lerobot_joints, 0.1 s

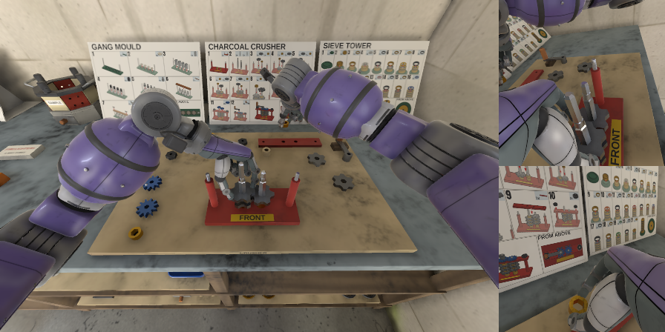R joints 108 21 -72 71 35 -85 103, 719 -125 85, 27 21 -94, 62 -78 0, 12, tips 15 28 124, 15 65 125, 7 44 66, -10 42 58. L joints 78 31 -38 114 80 -87 10, 433 16 88, -31 -17 -94, -51 86 1, 27, tips 15 -18 124, 15 -75 125, 6 -45 62, -10 -43 56. Torso joints 366. Base. Head 0 45. Camera 187 0 407, 71 0 -71, 0 -100 0
{"right_j1.pos": 108.3, "right_j2.pos": 21.5, "right_j3.pos": -72.2, "right_j4.pos": 70.7, "right_j5.pos": 34.9, "right_j6.pos": -85.3, "right_j7.pos": 103.1, "right_grip.pos": 12, "right_thumb_x.pos": 15.0, "right_thumb_y.pos": 27.6, "right_thumb_z.pos": 123.9, "right_index_x.pos": 15.2, "right_index_y.pos": 65.0, "right_index_z.pos": 124.7, "right_middle_x.pos": 6.8, "right_middle_y.pos": 43.8, "right_middle_z.pos": 66.1, "right_ring_x.pos": -10.1, "right_ring_y.pos": 41.8, "right_ring_z.pos": 58.2, "left_j1.pos": 78.0, "left_j2.pos": 31.2, "left_j3.pos": -38.2, "left_j4.pos": 113.9, "left_j5.pos": 79.7, "left_j6.pos": -86.6, "left_j7.pos": 9.6, "left_grip.pos": 28, "left_thumb_x.pos": 15.1, "left_thumb_y.pos": -17.7, "left_thumb_z.pos": 124.3, "left_index_x.pos": 14.8, "left_index_y.pos": -74.7, "left_index_z.pos": 125.2, "left_middle_x.pos": 6.5, "left_middle_y.pos": -45.1, "left_middle_z.pos": 62.4, "left_ring_x.pos": -9.8, "left_ring_y.pos": -43.1, "left_ring_z.pos": 55.9, "t1.pos": 365.7, "forward.pos": 0.0, "left.pos": 0.0, "turn_left.pos": 0.0, "pan.pos": 0.0, "tilt.pos": 45.1}

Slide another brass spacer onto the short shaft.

{"right_j1.pos": 107.5, "right_j2.pos": 28.3, "right_j3.pos": -70.3, "right_j4.pos": 83.9, "right_j5.pos": 39.0, "right_j6.pos": -84.9, "right_j7.pos": 96.5, "right_grip.pos": 0, "right_thumb_x.pos": 16.0, "right_thumb_y.pos": 32.5, "right_thumb_z.pos": 122.9, "right_index_x.pos": 16.2, "right_index_y.pos": 60.0, "right_index_z.pos": 123.7, "right_middle_x.pos": 6.8, "right_middle_y.pos": 43.9, "right_middle_z.pos": 66.3, "right_ring_x.pos": -10.1, "right_ring_y.pos": 41.8, "right_ring_z.pos": 59.0, "left_j1.pos": 79.6, "left_j2.pos": 30.9, "left_j3.pos": -37.7, "left_j4.pos": 114.0, "left_j5.pos": 80.7, "left_j6.pos": -87.8, "left_j7.pos": 10.8, "left_grip.pos": 31, "left_thumb_x.pos": 15.2, "left_thumb_y.pos": -16.4, "left_thumb_z.pos": 124.4, "left_index_x.pos": 14.7, "left_index_y.pos": -76.0, "left_index_z.pos": 125.3, "left_middle_x.pos": 6.5, "left_middle_y.pos": -45.2, "left_middle_z.pos": 62.3, "left_ring_x.pos": -9.8, "left_ring_y.pos": -43.2, "left_ring_z.pos": 55.9, "t1.pos": 365.7, "forward.pos": -0.1, "left.pos": 0.3, "turn_left.pos": 0.0, "pan.pos": -0.1, "tilt.pos": 45.1}
